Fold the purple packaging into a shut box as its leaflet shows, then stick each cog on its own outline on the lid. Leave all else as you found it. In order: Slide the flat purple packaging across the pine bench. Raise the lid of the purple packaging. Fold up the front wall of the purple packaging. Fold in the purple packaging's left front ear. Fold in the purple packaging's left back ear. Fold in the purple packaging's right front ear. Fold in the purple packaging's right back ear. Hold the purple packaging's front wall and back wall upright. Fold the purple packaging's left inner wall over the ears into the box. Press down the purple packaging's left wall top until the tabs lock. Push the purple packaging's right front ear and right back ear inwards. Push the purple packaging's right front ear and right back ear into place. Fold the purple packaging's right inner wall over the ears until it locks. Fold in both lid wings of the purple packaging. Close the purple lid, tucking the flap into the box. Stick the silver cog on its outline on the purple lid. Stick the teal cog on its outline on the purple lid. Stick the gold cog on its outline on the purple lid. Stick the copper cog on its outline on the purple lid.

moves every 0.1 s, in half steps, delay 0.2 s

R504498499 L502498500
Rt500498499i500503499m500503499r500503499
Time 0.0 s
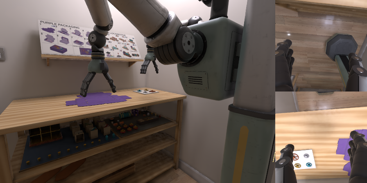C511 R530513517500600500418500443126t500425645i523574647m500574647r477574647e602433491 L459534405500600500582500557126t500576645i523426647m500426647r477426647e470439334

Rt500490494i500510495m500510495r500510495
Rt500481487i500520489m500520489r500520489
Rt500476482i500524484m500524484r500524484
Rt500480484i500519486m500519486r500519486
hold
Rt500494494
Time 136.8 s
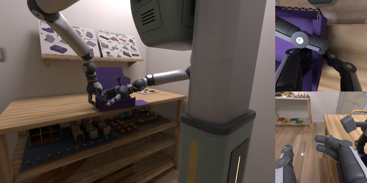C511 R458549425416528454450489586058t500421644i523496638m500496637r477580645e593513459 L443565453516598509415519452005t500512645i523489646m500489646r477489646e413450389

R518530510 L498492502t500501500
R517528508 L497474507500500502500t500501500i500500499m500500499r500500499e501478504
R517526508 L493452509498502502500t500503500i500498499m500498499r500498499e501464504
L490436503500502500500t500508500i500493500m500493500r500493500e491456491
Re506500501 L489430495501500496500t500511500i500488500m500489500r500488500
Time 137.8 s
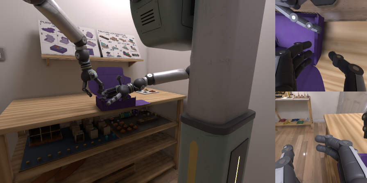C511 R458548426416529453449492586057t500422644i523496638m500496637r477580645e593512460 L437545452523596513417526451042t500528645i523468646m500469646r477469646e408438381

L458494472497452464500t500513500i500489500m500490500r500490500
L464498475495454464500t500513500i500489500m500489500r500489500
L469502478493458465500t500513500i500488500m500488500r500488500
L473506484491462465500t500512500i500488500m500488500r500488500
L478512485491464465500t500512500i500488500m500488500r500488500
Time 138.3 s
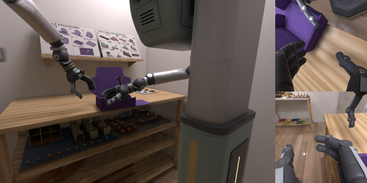C511 R458549426416529454450492586057t500422644i523496638m500496637r477580645e594513460 L426542444544586525454546424074t500546645i523453646m500455646r477454646e401444361

L480516487489466463500t500513500i500489500m500489500r500489500
L482518486487468464500t500513500i500489500m500489500r500489500
L486520490487468464500t500511500i500489500m500489500r500489500
L491522493484470462500t500510500i500493501m500492501r500492501
L498524498484472460500t500512499i500489498m500489499r500489499
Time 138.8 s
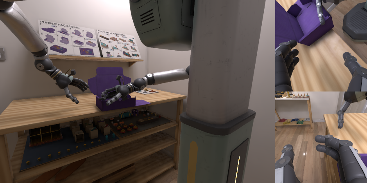C511 R458549426416529454450492586057t500422644i523496638m500496637r477580645e594513460 L420546440562571534498545411109t500564645i523435646m500437646r477436647e401453353

L505528503482472456500t500514496i500489496m500489497r500489496
L513536508479472452500t500512495i500487494m500488495r500488494
L522538513479474450500t500514492i500488493m500488493r500488493
L526536514482480456500t500513491i500488492m500488492r500488492
L528530514487488465500t500513491i500488492m500488492r500488492
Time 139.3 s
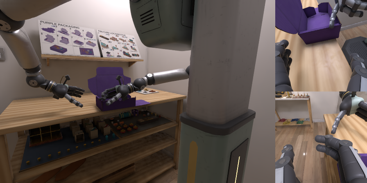C511 R458549426416529454450492586057t500422644i523496638m500496637r477580645e594513460 L421554441577548543538520410126t500581642i523419642m500420643r477419643e404467356

L531522516493492477500t500509493i500492494m500491494
L533512518496496488500i500496497
L533506518499498494500
L535506519501500496500
L533506518499500496500
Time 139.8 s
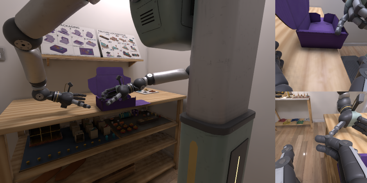C511 R458549426416529454450492586057t500422644i523496638m500496637r477580645e594513460 L429560445583532546548501412126t500594632i523406634m500406634r477406634e411480364

L527504516499498496500
L518502510
hold
L502498502
hold
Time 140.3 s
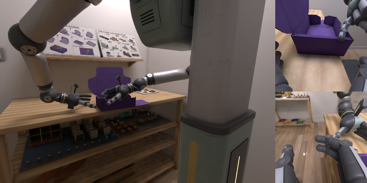C511 R458549426416529454450492586057t500422644i523496638m500496637r477580645e594513460 L435561449583529547549500413126t500595632i523406634m500406634r477406634e414484365

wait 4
L504500499
hold
hold
hold
L511498507t500496503i500504502m500503501r500503501
L520498513t500493506i500507505m500506504r500506504
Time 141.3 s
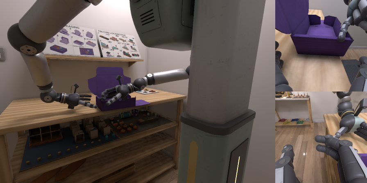C511 R458549426416529454450492586057t500422644i523496638m500496637r477580645e594513460 L436561449583529547549500413126t500595632i523406634m500406634r477406634e413484365

L525500517t500490508i500510507m500509506r500509506
L525500517t500488508i500511508m500510507r500511507e502502502
L524500515t500493505i500505504m500505504r500505504
L522500513t500494503i500505503m500505503r500504503
L516500510t500499501m500504503r500504503
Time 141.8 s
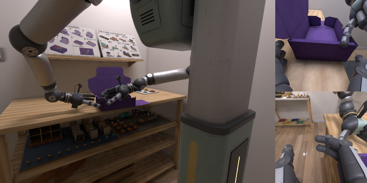C511 R458549426416529454450492586057t500422644i523496638m500496637r477580645e594512460 L440561452584529547549500413126t500587638i523415640m500414639r477414639e414485365

Lt500493504i500505502m500503501r500502501
Lt500492504
Lt500490505i500506503m500502501r500501500
hold
L507500503t500492504
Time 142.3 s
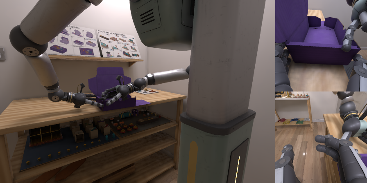C511 R458549426416529454450492586057t500422644i523496638m500496637r477580644e594512460 L442561453584529547549500413126t500585640i523418642m500420643r477419643e414485366

hold
hold
L505500503
hold
hold
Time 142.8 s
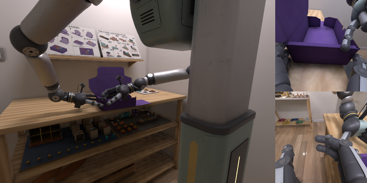C511 R459549426416530454450492586057t500422644i523496638m500496637r477581644e594512460 L443561453584529546549500413126t500583641i523418642m500420643r477420643e414485366

L505498505
L505498507500496500500
L507498509500494500500
L505496509500492502500i500504502
L505496509500492502500
L505496509500494500500
hold
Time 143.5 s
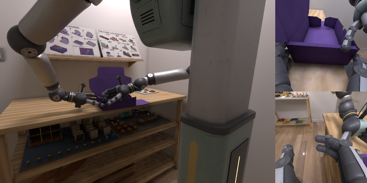C511 R459549426416530455451492587057t500422644i523496638m500496637r477583643e594512460 L443561454582530549551500414126t500583641i523420643m500421643r477420643e414486364

Li500502501
Lt500492504
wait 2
R508520501 L503494506
R506514499 L503492504
R506508499 L501490504
R506504497 L501490504
R506504497
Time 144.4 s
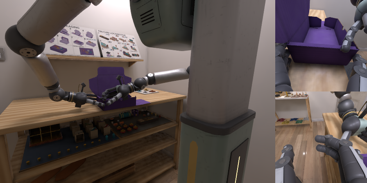C511 R459549427416531455451493587057t500422644i523496638m500496637r477584643e595512460 L443560454581530550552500415126t500583641i523420643m500421644r477420643e414486362

Lm500501500r500501500
L500494502502498500500t500492503i500503501
Lt500491504m500502500
Lt500490504i500504502m500502501r500501501
Lt500490505m500503502
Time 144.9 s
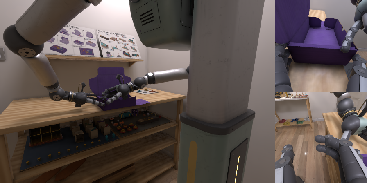C511 R459548427416531455451496587057t500422644i523496638m500496637r477584643e595512460 L443560455581530550553500415126t500582641i523420643m500421643r477421643e414486361

Lt500489505i500505502m500504502r500502501
Lt500488505m500505502r500503501
Lt500486505i500506502m500506502r500503501
L501494504t500485506i500506503r500503501
L502498500500500500500t500485506m500506503
Lt500484507i500507503m500507503r500503502
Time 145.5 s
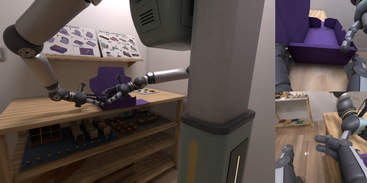C511 R459548427416531455451497587057t500422644i523496638m500496637r477584642e595512460 L443560454581529550553500415126t500581642i523421643m500422644r477423644e414486361

Lt500482507i500510504m500510504r500506503
Lt500481507m500512504r500507503
L502498500
Lt500479508i500511505m500512505r500507503
hold
Lt500477508i500512505m500513505r500508503
Lt500478508
L502498502t500490504i500505502m500506502r500504501
L503494506500498500500t500501500i500500499m500500499r500499500
L503494506i500499500m500499500
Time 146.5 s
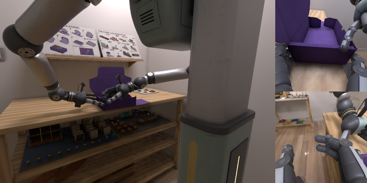C511 R459548427416531455451497587057t500422644i523496638m500496637r477584642e595512460 L443560454581529550553500415126t500580643i523421644m500422644r477425645e413486361

Lt500499500i500499499m500498499r500498500
Lt500499500i500498499
Li500498499m500498499r500498499
L502496502t500503498i500494497m500495497r500495497
Lt500506495i500492494m500491494r500490493
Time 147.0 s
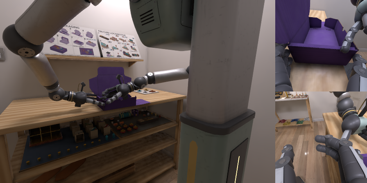C511 R459548427416531455451497587057t500422644i523496638m500496637r477584642e595512460 L443560455581529551553500415126t500584641i523419643m500420643r477422645e413486361

Lt500507494i500492493m500493495
Lt500505496m500497497
Lt500501499i500498498
Lt500499501i500502502
Li500504503
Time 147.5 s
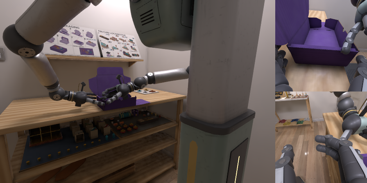C511 R459548427416531455451497587057t500422644i523496638m500496637r477584642e595512460 L443559455581529551553500415126t500590635i523410636m500413638r477413638e413486361

Lr500501500
hold
Lm500500501
L504498499500498500500
L508498501498494498500
L510498503495490497500
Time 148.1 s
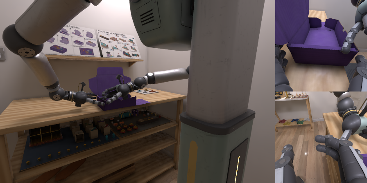C511 R459548427416531454451497587057t500422644i523496638m500496637r477584642e595512460 L443559455581529551554500416126t500589637i523413638m500413638r477414638e413486361

L510498503493488497500
L510496503494488499500
L511496505496488499500t500499501
L507498505498492498500t500498501
hold
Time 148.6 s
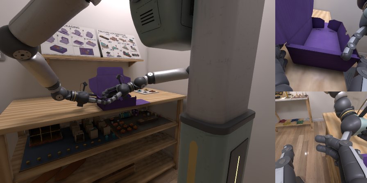C511 R459548427416531455451497587057t500422644i523496638m500496637r477584642e595512460 L445559456576530557561495421126t500590636i523413638m500413639r477414638e414489354

Lt500497502
hold
Lt500498501m500501501r500498499
Lt500499500i500503502m500505503r500501501
Li500507505m500508505r500505504
Lt500501500i500510506m500506504r500509506
Lt500501499i500501501m500505503r500511507
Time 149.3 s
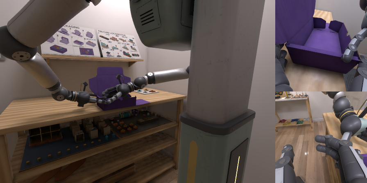C511 R459548427416531455451497587057t500422644i523496638m500496637r477584642e595512460 L445559456575530559563494422126t500591635i523414639m500416641r477413638e414490352

Li500497498m500506503r500504502
Lr500504503
Lt500494504i500506503m500504502r500501501
Lt500483510i500512506m500510504r500508503
Lt500472513i500518507m500516505r500514504
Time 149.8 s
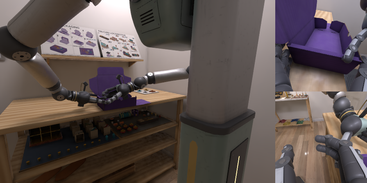C511 R459548427416531455451497587057t500422644i523496638m500496637r477584642e595512460 L445559457575530559563494423126t500593633i523415640m500421644r477422645e414490353

Lt500472512m500518506r500516505
L504498501t500473511i500513505m500520506r500519506
Lt500476509i500511504
Lt500478509i500512505m500521506r500511503
Lt500477507i500513504m500510501r500507501
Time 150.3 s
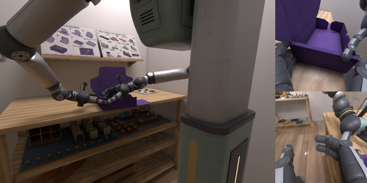C511 R459548427416531455452497587057t500422644i523496638m500496637r477585642e595512460 L445559456575530559563494422126t500580641i523425645m500430648r477436649e414490352

Lt500480507i500512503m500506500r500505500
Lt500484506i500510501m500503498r500504498
Lt500492503i500504498m500499497r500500497
Lt500497501i500499498m500496497r500496497
Lt500501500i500496498m500494498r500494498
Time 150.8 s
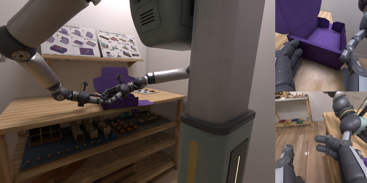C511 R459548427417531454451497587057t500422644i523496638m500496637r477585642e594512460 L446559456576530558562493422102t500567648i523442650m500448650r477447650e414490352

Lt500502500i500495499m500494499r500494499
Lt500501498i500490499m500487499r500488499
Lt500503498i500488499m500485499r500486499
Lt500505497i500489498m500489499r500487498
Lt500505498i500493499m500492499r500492499
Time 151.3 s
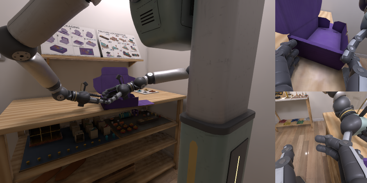C511 R459548427417531454451498587057t500422644i523496638m500496637r477585642e594512460 L446559456575530558563494422119t500572646i523434648m500436647r477436648e414490352

R502498500500500500500 Lt500504498
Lt500502499i500499500
Rr500495502
Rr500498501
Lt500499502
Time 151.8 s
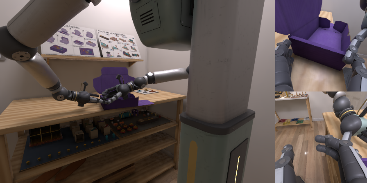C511 R459548427417532455451497587057t500422644i523496638m500496637r477580644e595512460 L445559457575530559563494423126t500579642i523425646m500425646r477425646e414490352

Lt500498502
R503504495496500499500
R503508493492500499500r500498501
R503510493 Lt500498501
R503510495495500497500 Lt500498501
Lt500498501
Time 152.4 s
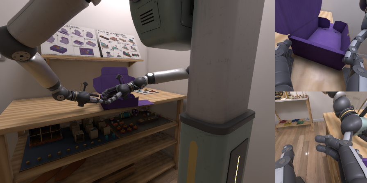C511 R459548427417530454451498587057t500422644i523496638m500496637r477583643e594512460 L445559456575530559563494423126t500578644i523425646m500425646r477425646e414490352

Lt500497501
Lt500498501i500499500
R504504497 L500498500t500502499i500496498m500496498r500496498
R504500497 Lt500507495i500493495m500493495r500493495
R504494497 L498498498t500511492i500490493m500490493r500490493
R504490497 L498498498t500514490i500488492m500489492r500489492
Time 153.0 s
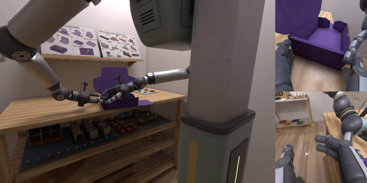C511 R459548426417531454451498587057t500422644i523496638m500496637r477584642e594512460 L445559456575530559563494422126t500578644i523424646m500424646r477424646e414490352

R502488498 L499498496t500513491i500488492m500488492r500488492
R502486500r500499501 L499498496t500512491i500487492m500487492r500487492
R501488508498504500500 Lt500511491i500487492m500487492r500487492
R502490516500508500500 L500500500t500509492i500490493m500490493r500490493
R503492522500510500500 L499502504500512500500m500494496r500494496
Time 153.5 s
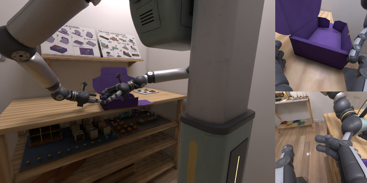C511 R459546426417531453451501587057t500422644i523496638m500496637r477580645e595512460 L444559456575530559563494423126t500593633i523408635m500408635r477408635e414489352

R503492524500510500500 L498504512500528500500
R504494526500510500500 L499504518500530500500
R503494524500510500500 L501502520500526500500
R504498512500508502500 L508500513500516500500
R502504502 L515496508500506502500
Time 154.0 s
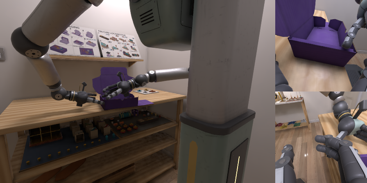C511 R459544432413531461459501591057t500422644i523496638m500496637r477580645e598512460 L444560458583529547551494414126t500602625i523400630m500398628r477398629e416486368

R501510496 L521498503
R499510496 L521498505
R500512500 L515500504
R502512500
R504514499
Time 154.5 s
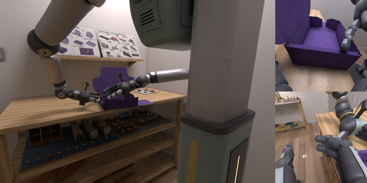C511 R459545434412530464462501593057t500422644i523496638m500496637r477580645e599513458 L447560461586530541544494410126t500602625i523400630m500398628r477398629e419485377

R504516499
R502516500
hold
hold
hold
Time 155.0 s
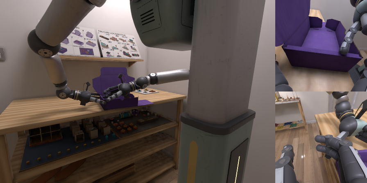C511 R459547434411529464462498593057t500422644i523496638m500496637r477580645e599513458 L448560461586530541544494410126t500602625i523400630m500398628r477398629e419485377

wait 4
Lt500497502i500503502m500503502r500503502
Lt500494505i500507504m500507504r500507504
Lt500491508i500510506m500511506r500510506
Lt500490509i500512507m500511507r500511507
Lt500490509i500512508m500511508r500511508
Lt500489508i500511508m500511508r500511507
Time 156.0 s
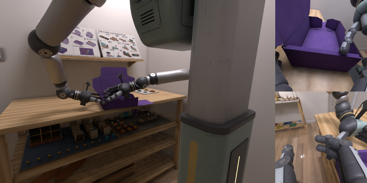C511 R459547434411529465462497593057t500422644i523496638m500496637r477580645e599513458 L448560461586530541544494410126t500598629i523406634m500405633r477404633e419485377

Li500501501m500512508r500510507
Lt500501499i500497497m500506504r500507504
Lm500501500r500506503
Lt500496502i500504502m500504502r500502501
Lt500483509i500510506m500510504r500506502
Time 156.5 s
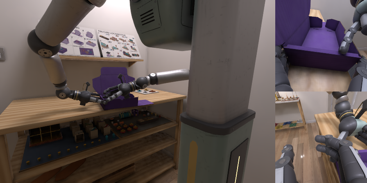C511 R459547434411529465462497593057t500422644i523496638m500496637r477580645e599513458 L448560461586530541544494410126t500589636i523414639m500417642r477419643e419485377

Lt500472512i500516508m500516506r500512504
Lt500469512i500516507m500518507r500516506
Li500511505m500517506r500517506
Li500510504r500518506
hold
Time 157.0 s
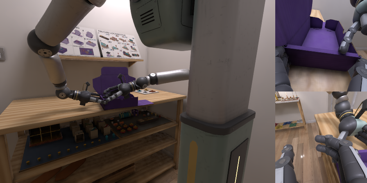C511 R459547434411530465462497593057t500422644i523496638m500496637r477581645e599513458 L448560461586530541544494410126t500583639i523422643m500421644r477421643e419485377

hold
hold
hold
L506498499
hold
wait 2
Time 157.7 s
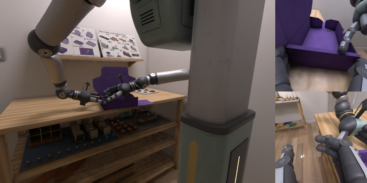C511 R459547434411530465463497593057t500422644i523496638m500496637r477581644e599513458 L448560461586530540544494410126t500583640i523422643m500421644r477421643e419485377

Lt500475509i500509504m500518506r500520507
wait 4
R508490499t500511502i500537510m500537510r500471501
R516468502495498495500t500516501i500560510m500560510r500472501
R525450507499496494500t500511500i500556506m500556506r500479498 L506498499
R539446517507496493500t500501499i500536500m500538500r500504499e526464539
R561448530518492485500i500521498m500521498r500511501e536442555
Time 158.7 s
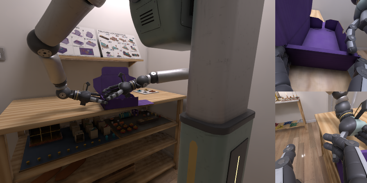C511 R461544434412531464462499593077t500430646i523525648m500525648r477559647e600512459 L448560461587530540544494410126t500583640i523421643m500421644r477421644e419485377

R579452543529488480500i500511498 Lt500476508m500518506
R584462553537484477500r500505501
R582478553539480476500
R579490556541476478500t500500499
R576500554542472480500
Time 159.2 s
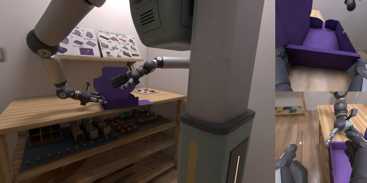C511 R478532443421551466454487588116t500432645i523565647m500565647r477566647e610496472 L448560461586530541544494410126t500583639i523422643m500422644r477421644e418485376

R574506554544468482500
R574508552544464482500
R572510552544460480500
R568514551541458478500 Lt500479509i500507503m500516506r500517506
R566516551539456478500 Lt500486506i500503501m500512504r500513504
